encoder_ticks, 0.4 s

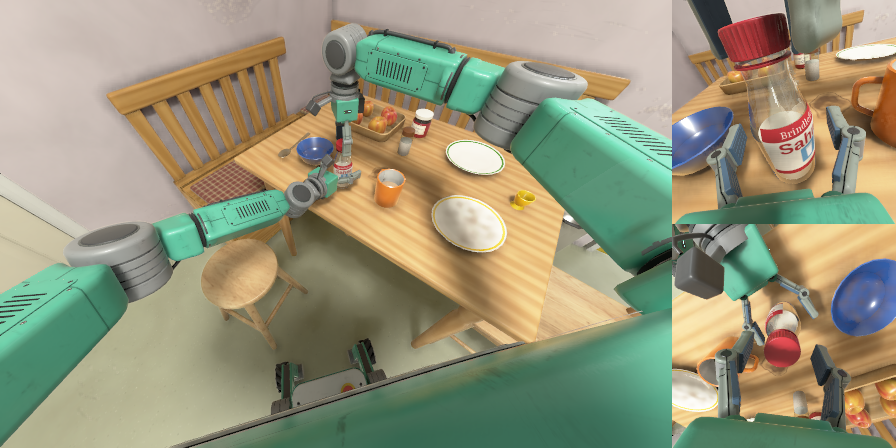R joints 86 18 96 61 -96 -93 134, 651 -173 145, 0 0 -100, 100 -3 0, 70. L joints 63 0 85 59 -48 15 120, 654 -179 59, 64 -75 -17, -76 -64 0, 92. Torso joints 266. Base. Head -14 53. Camera 117 -20 516, 58 -14 -80, -24 -97 0
3031,2255,3142,2739,957,995,3573,70,2770,2048,3019,2723,1498,2221,3416,92,266,0,0,2048,1889,2652

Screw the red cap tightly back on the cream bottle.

3033,2255,3142,2739,959,993,3574,70,2772,2052,3016,2729,1505,2225,3413,92,266,0,0,2048,1889,2651
